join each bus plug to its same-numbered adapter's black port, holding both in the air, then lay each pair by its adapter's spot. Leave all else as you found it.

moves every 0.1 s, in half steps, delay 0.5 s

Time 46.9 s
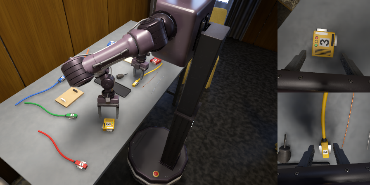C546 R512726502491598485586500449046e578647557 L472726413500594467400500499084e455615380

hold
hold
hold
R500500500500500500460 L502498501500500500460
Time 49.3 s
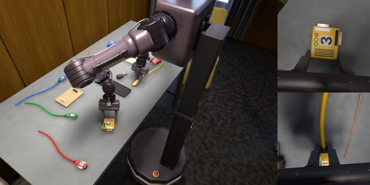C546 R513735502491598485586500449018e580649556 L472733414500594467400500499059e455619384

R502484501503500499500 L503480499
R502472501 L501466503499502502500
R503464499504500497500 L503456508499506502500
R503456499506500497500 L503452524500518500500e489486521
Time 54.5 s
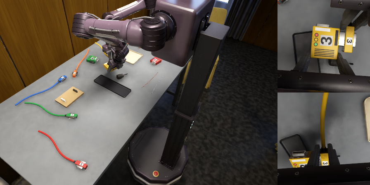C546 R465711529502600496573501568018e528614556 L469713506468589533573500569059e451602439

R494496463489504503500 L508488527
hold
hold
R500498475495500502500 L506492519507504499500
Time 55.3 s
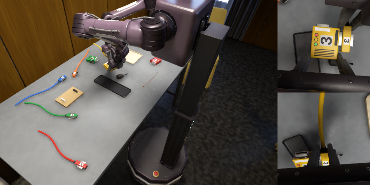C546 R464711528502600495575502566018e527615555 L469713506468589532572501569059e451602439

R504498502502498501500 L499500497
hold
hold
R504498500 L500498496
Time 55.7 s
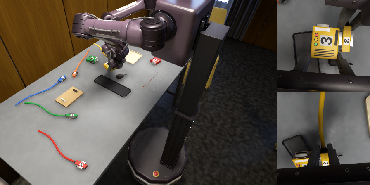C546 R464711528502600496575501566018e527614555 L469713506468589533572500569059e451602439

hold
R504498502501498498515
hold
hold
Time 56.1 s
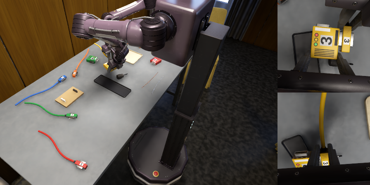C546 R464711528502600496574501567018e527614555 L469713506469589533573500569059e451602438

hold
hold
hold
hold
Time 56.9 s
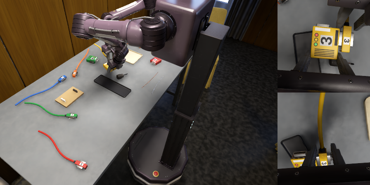C546 R464711528503600497574500567033e527614555 L468713505469589533573500569059e451602438

R503466499 L503496486503504499500e495504479
R503466499e497476505 L502498470502508501500e485510456
R501472498e494472503 L501498446502514501500e480510426
R501480498e493478501 L500498426500520500500e478506400
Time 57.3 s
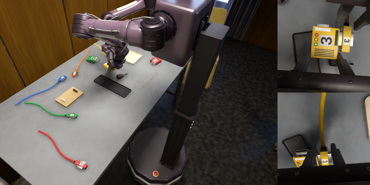C546 R464709528502600496574501567033e527614555 L468713506469589533573500569059e451602439

L502500406500526500500e481506373
L504500394503528499500e494506351
R504498497 L504498389503530499500e510500338
L504498389502532501500e530498339
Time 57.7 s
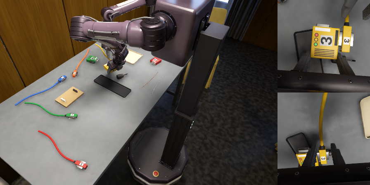C546 R464702529502600496574501567033e527610557 L469713502470589534576500565059e449603434

L504500389502532501500e552500340
L504500389500532500500e571498347
L503500391499532502500e582490365
L503500391501532503500e589482386
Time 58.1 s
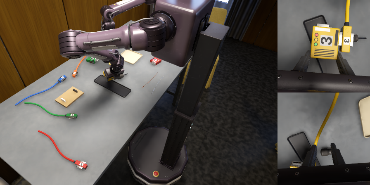C546 R464701528502600496574501567033e527607558 L469714480478589540587500549059e446604407

L503500391502532501500e587472406
R504500502 L502498388500532500500
L502500388500532500500
L501500390500532500500
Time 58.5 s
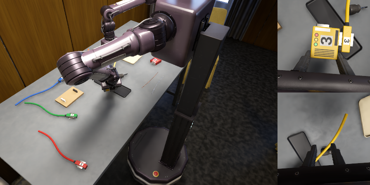C546 R464701528502600496574501567033e527607558 L469714456488589544596499527059e457604372

L503502391500532500500
L504504396497530501500
L502514413495526502500
L502528431493520501500
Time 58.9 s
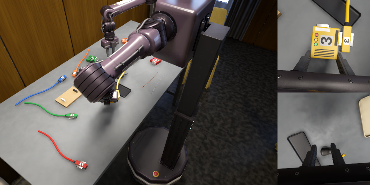C546 R464701528502600496574501567033e527607558 L469714431499589546600500502059e476598349

L502542458492514503500
L503552477489508503500
L503552490489502503500
L504546497492500503500
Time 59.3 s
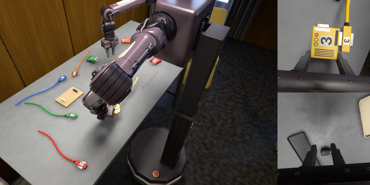C546 R464701528502600496574501567033e527607558 L470715408509590543598500479059e489591342

L502534501495500502500
L503524499
L503514499
L504506500498500499517
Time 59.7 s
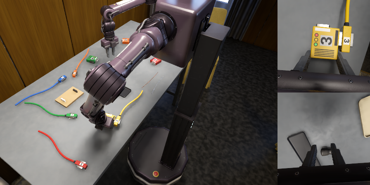C546 R464701528502600496574501567033e527607558 L470725399511593536595500470059e485593344

L504502502
L504500502500500500500
hold
L503498499
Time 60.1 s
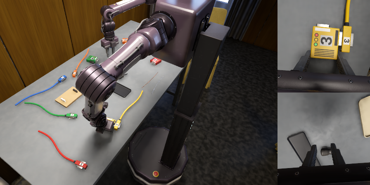C546 R464701528502600496574501567033e527607558 L469733399510594533595500470059e478598348

hold
hold
hold
hold
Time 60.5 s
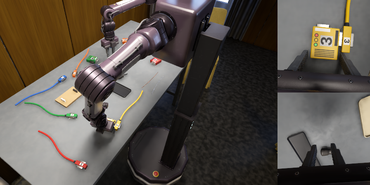C546 R464701528502600496574501567033e527607558 L470734399510594532595500470076e477599349

hold
R504498502 L503498504
hold
R504498502
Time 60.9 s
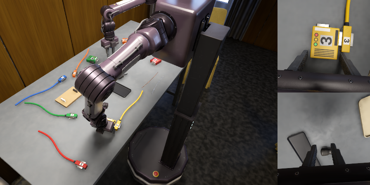C546 R464701528502600496574501567033e527607558 L470734399510594532595500470076e477599349

hold
hold
R515502506499506502540 L503492499
R532504512498514504540 L502484496
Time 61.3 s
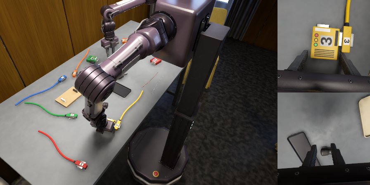C546 R464701528502600496574501567033e527607558 L470734400510594532595500470076e477599349

R553508523496524503540 L501472494
R572512531495532504540 L499464493500498500470
R589516537493540505540 L497460489498494499500
R598518542493548505537 L491458482495488497500
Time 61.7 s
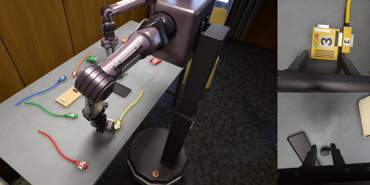C546 R464701528502600496575501566033e527607558 L470733400510594532595500470076e477599349

R604520543491550504500 L483460471493478496500
R604520543489548503500 L476466460490468493500
R604520543489548503500 L466476448487456491500
R604520543487550502500e621484514 L457486439483446489500
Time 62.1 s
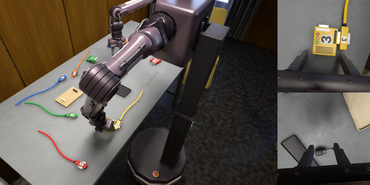C546 R477703534498600493587505550054e538609567 L469727398510594532596499471076e481595346

R603520545486548502500 L453494430480438490500
R603520545487548500500 L447500425480430492500
R604520543487548500500 L446502422480428494500
R604518543486548502500 L446502422482428495500
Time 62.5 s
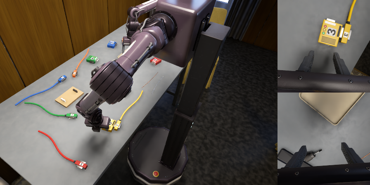C546 R499708543491599488598510514084e565612577 L464719391508596528599494491046e489591342

R604518543484548501500 L448500426483432498500
R602520542483546498500 L455500431483436498500
R591518538485540499500 L461500441485444499500
R577514533488534498500 L467500451488454501500
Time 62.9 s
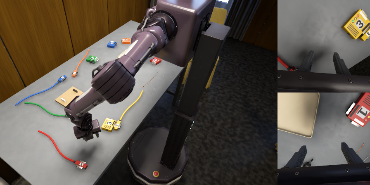C546 R521712553485597483596511475084e592607578 L453718375504598517591489541046e490589341

R557510525490526497500 L476500465493466501500
R535506516494516499500 L484500474495478502500
R517502507497508501500 L492500485496488500500
hold
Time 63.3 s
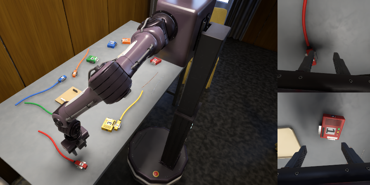C546 R544716562479595478581505442084e611599574 L442719359501600506559495581046e488591342

hold
hold
hold
R503500499
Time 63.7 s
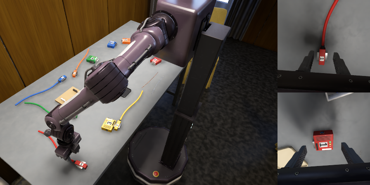C546 R554718567475594476570500429084e617595571 L437719352500600500538500592046e485592344

hold
R501502498
hold
hold
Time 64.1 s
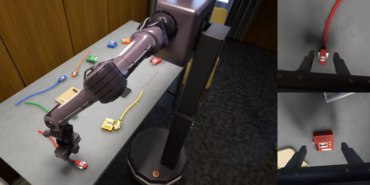C546 R554718567475594476570500429084e618595571 L437719351500600500538500593046e485592344

hold
R503506499 L502506501
R502516501 L503516499
R502528501 L503528499
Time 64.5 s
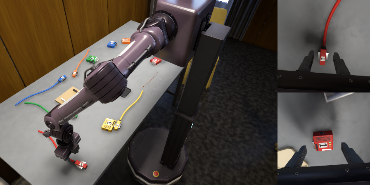C546 R554719567475594476570500429084e617595571 L437719351500600500538500593046e485592344

R502536501 L503538499
R500542500 L502544501
R500542500 L504544500
R502536501 L503536499
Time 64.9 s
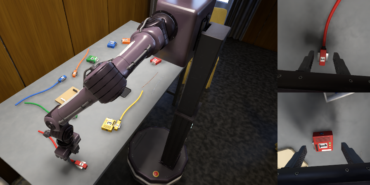C546 R554720567475594476570500429084e617595571 L437720352500600500538500592046e484592344

R504526500 L503528499
R504516500 L502516501
R502508501 L503508499
hold
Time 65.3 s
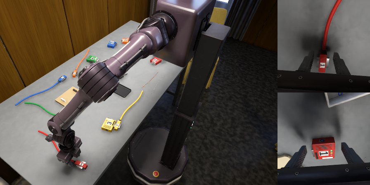C546 R554728567475594476570500429084e613600573 L437729352501600500538500593046e479596348

hold
R501500498501500498460 L502498501499500502460
R501500498501500498460 L502498501499500502460
R500498500500500500460 L501498498500500500460
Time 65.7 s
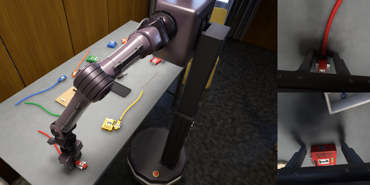C546 R554733567475594476570500429084e610604574 L437735352500600500538500593046e475599351

R502498501500500500460
R502500501500500500460 L502500501500500500466
R503500499500500500490
R503500499500500500490
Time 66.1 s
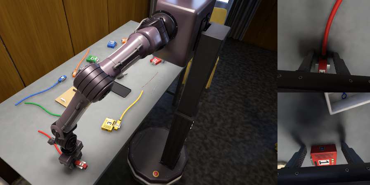C546 R554734567476594476570500429084e610604574 L437735352500600500538500593046e475600351

R503500499500500500490
hold
hold
hold
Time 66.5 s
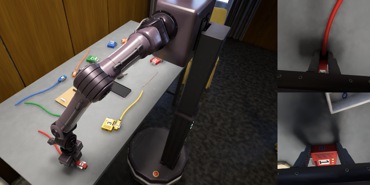C546 R554734568476594476570500429059e610604574 L437735351500600500538500593018e475600351

hold
hold
R503494499 L503490499502500501500
R503486499 L503480499503500504500
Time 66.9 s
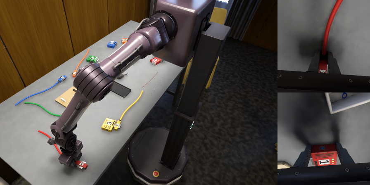C546 R554734567476594476570500429059e610604574 L437735351500600500538500593018e475600351

R498478499 L503464499502500505500
R499474497499498502500 L502448501503500508500
R498470495499496502500 L501436503503500511500
R496468491499496502500 L503432506503496511500e561468466
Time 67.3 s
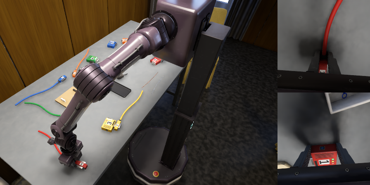C546 R554734567476594476570500429059e610604574 L437735352500600500538500592018e475600351

R485468481499492502500 L507440522504486509500e560480471
R476470472499486502500 L511452540505476507500e549486480
R468474461497480501500 L519468564503464504500
R461480453497476501500 L525482583501452503500
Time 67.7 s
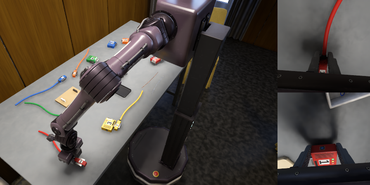C546 R553729567476594476571500429059e612602573 L437726352495600501538500593018e481595346

R456484450497474501500 L529492596499444502500
R454488445496474503500e463516515 L533496601500440500500
R452490441496472503500e456518515 L537496603502438501500
R451490438496470503500 L539496602502438501500
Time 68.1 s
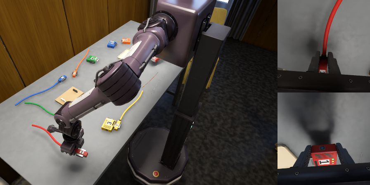C546 R550722562477594474576500435059e613599573 L439714358488599503525500597018e494589340

R455492436497470501500 L541496603500438500500
R453490439497472501500 L543496604500438500500
R451490438496472503500 L544496602500440500500
R451490438496472503500 L544496602501440498500
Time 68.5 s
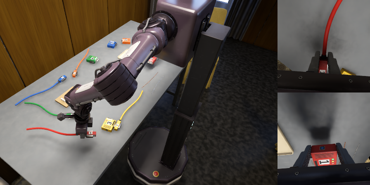C546 R539719551482593468588500452059e608603575 L445712379488599497482500598018e491590341

R453492439497472501500 L546496603501440498500e413534594
R453492439496472500500 L547496601500442500500
R453490439496472500500 L545496600500442500500
R454490437497472501500e411516490 L548498602500442500500
